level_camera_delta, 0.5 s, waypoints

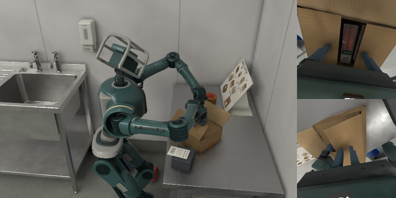R 259 1003 1378, 18 88 43, -76 41 -51, 19. L 283 1059 1476, -1 100 1, 57 1 -82, 104. Base. Camera 1174, -1 52 86, 100 2 0

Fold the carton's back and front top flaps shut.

R501500501501500499501 L532386521499500501460 B500500500
